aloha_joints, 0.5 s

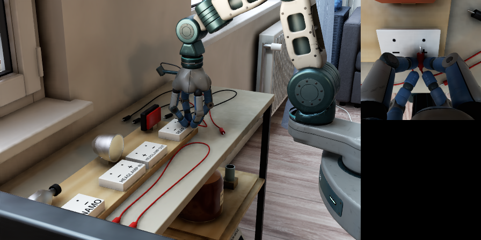R joints 40 -14 10 117 0 54 133, 484 -253 58, 0 0 -100, -94 -35 0, 18, tips 0 -20 157, 19 0 158, 0 17 157, -18 0 157. Torso joints 436. Base. Camera 517 1042 576, 0 -93 -37, -100 0 0
[0.699, -0.247, 0.167, 2.038, 0.008, 0.936, 2.327, 0.11, 0.000, -0.020, 0.157, 0.019, 0.000, 0.158, 0.000, 0.017, 0.157, -0.018, 0.000, 0.157, 0.436, 0.000, 0.000, 0.000]

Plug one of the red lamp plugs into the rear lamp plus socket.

[0.723, -0.271, -0.007, 2.315, -0.008, 0.597, 2.338, 0.13, 0.000, -0.019, 0.158, 0.019, 0.000, 0.158, 0.000, 0.021, 0.158, -0.018, 0.000, 0.157, 0.435, 0.000, 0.000, 0.000]
